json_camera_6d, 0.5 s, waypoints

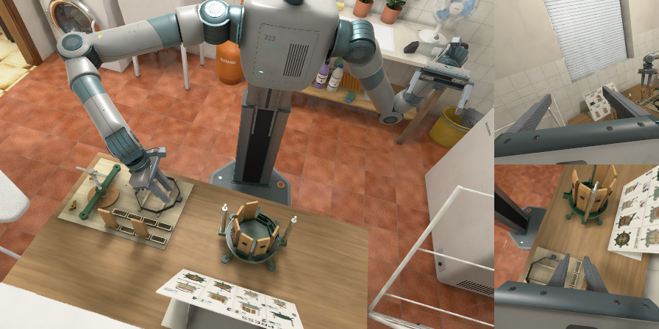R -270 99 1031, 28 60 75, -10 79 -60, 34. L 543 -184 889, -55 68 -49, -83 -40 38, 128. Base. Camera 1148, 11 -59 -80
{"right": {"position": [-0.270, 0.099, 1.031], "rotation": [0.956, -0.096, -0.277, -0.096, 0.792, -0.603], "gripper": 0.034}, "left": {"position": [0.543, -0.184, 0.889], "rotation": [-0.068, -0.618, -0.783, -0.834, -0.395, 0.384], "gripper": 0.128}, "base": [0.000, 0.000, 0.000]}

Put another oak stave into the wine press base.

{"right": {"position": [-0.374, 0.156, 1.033], "rotation": [0.935, 0.007, -0.353, -0.232, 0.766, -0.599], "gripper": 0.034}, "left": {"position": [0.543, -0.184, 0.888], "rotation": [-0.068, -0.619, -0.782, -0.835, -0.394, 0.385], "gripper": 0.128}, "base": [0.000, 0.000, 0.000]}
